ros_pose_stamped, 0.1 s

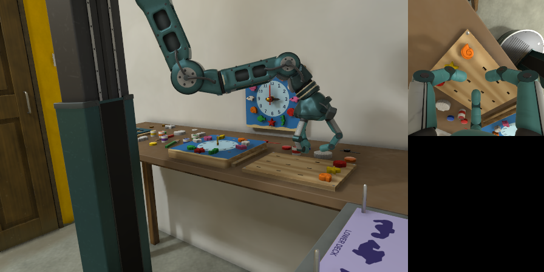R 505 103 85, -1 0 -100, -100 3 1, 38, tips 0 -28 136, 24 14 137, -23 14 136. Base. Camera 523 -734 325, -36 90 -22, 93 36 -6
pose: {position: {x: 0.5047, y: 0.1028, z: 0.0848}, orientation: {x: 0.696, y: -0.718, z: -0.003, w: 0.001}}
gripper: {position: 0.0382}
thumb: {thumb_x: 0.0000, thumb_y: -0.0277, thumb_z: 0.1362}
index: {index_x: 0.0237, index_y: 0.0137, index_z: 0.1369}
middle: {middle_x: -0.0235, middle_y: 0.0135, middle_z: 0.1360}
base: {forward: 0.0000, left: 0.0000, turn_left: 0.000}

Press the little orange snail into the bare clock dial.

pose: {position: {x: 0.5339, y: 0.0865, z: 0.0738}, orientation: {x: 0.692, y: -0.722, z: 0.001, w: -0.001}}
gripper: {position: 0.0379}
thumb: {thumb_x: 0.0000, thumb_y: -0.0276, thumb_z: 0.1362}
index: {index_x: 0.0235, index_y: 0.0138, index_z: 0.1370}
middle: {middle_x: -0.0229, middle_y: 0.0132, middle_z: 0.1361}
